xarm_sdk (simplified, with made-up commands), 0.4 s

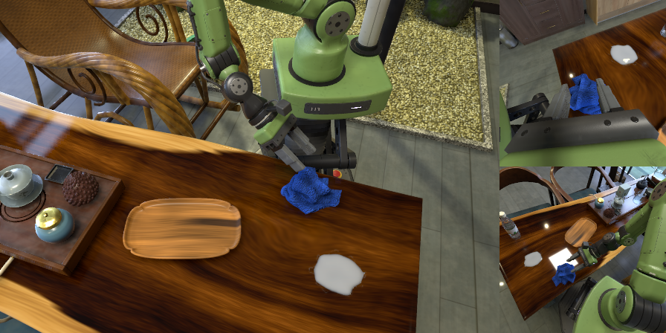R 275 -68 129, 46 66 -59, 82 -57 0, 50. Camera 805 -226 809, -60 4 -80, 6 100 0
arm.set_servo_cartesian([275.3, -68.3, 128.9, 179.6, -53.8, 55.9])
arm.set_gripper_position(449)

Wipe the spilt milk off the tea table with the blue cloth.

arm.set_servo_cartesian([296.3, -35.3, 96.0, 180.2, -51.8, 63.5])
